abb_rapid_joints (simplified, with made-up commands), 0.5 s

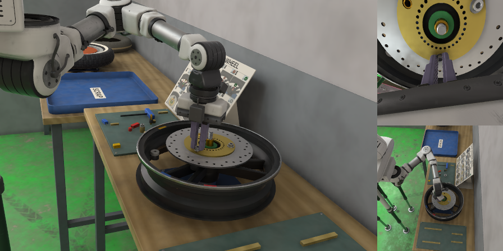R joints -53 104 90 127 78 82 -119, 613 -76 140, 0 0 -100, 71 -70 0, 11. Torso joints 647. Base. Camera 249 -801 541, 38 83 -40, 92 -38 8
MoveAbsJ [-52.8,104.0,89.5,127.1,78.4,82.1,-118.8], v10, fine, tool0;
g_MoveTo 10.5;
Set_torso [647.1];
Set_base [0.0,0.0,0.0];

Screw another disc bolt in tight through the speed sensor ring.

MoveAbsJ [-52.3,100.1,87.7,126.9,80.5,86.0,-58.6], v40, fine, tool0;
g_MoveTo 0.5;
Set_base [0.1,0.0,0.0];
